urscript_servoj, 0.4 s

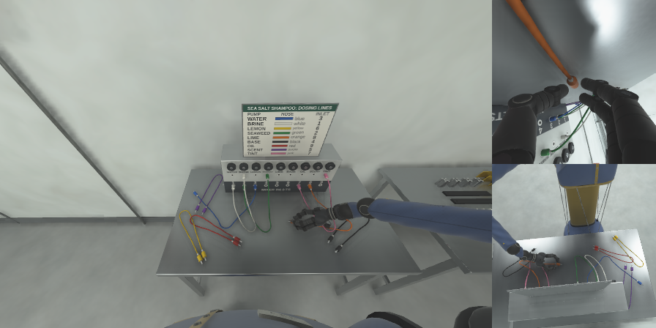R joints 56 69 -101 103 -17 21 -31, 594 -295 882, 15 78 -61, -88 39 27, 20, tips 0 -21 175, 15 21 177, -15 21 178. Torso joints 928. Base. Camera 138 -11 1749, 73 -1 -68, -1 -100 -1
servoj([0.9794, 1.2044, -1.7692, 1.7970, -0.2968, 0.3707, -0.5386])
rq_move(222)
set_thumb([0.000, -0.021, 0.175])
set_index([0.015, 0.021, 0.177])
set_middle([-0.015, 0.021, 0.178])
set_torso([0.928])
set_base([0.000, 0.000, 0.0000])

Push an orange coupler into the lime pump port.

servoj([0.9803, 1.1949, -1.7954, 1.7866, -0.2613, 0.3636, -0.5350])
rq_move(220)
set_thumb([0.000, -0.021, 0.176])
set_index([0.015, 0.020, 0.178])
set_middle([-0.015, 0.020, 0.178])
set_torso([0.926])
set_base([0.000, 0.000, -0.0005])
